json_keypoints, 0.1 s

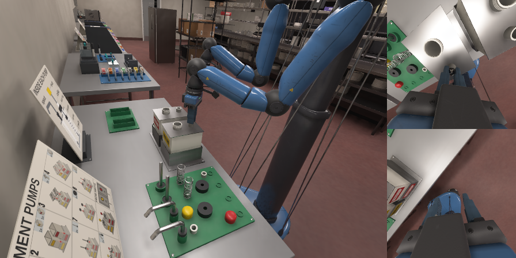R 373 -340 224, 15 -6 -99, -35 -94 1, 54. L 460 21 182, 0 0 -100, -46 -89 0, 14. Base. Camera 591 757 589, -17 -84 -52, -99 14 9
{"right": {"points": [354.8, -332.9, 342.1, 385.6, -305.8, 223.5, 360.1, -374.9, 224.0]}, "left": {"points": [459.4, 20.9, 302.3, 451.7, 5.6, 182.3, 467.5, 36.2, 182.3]}, "base": [0.0, 0.0, 0.000]}

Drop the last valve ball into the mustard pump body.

{"right": {"points": [354.8, -332.7, 342.3, 385.6, -305.6, 223.6, 360.2, -374.7, 224.1]}, "left": {"points": [458.3, 21.3, 302.0, 447.9, 0.6, 182.0, 469.1, 41.9, 182.0]}, "base": [0.2, 0.1, -0.001]}
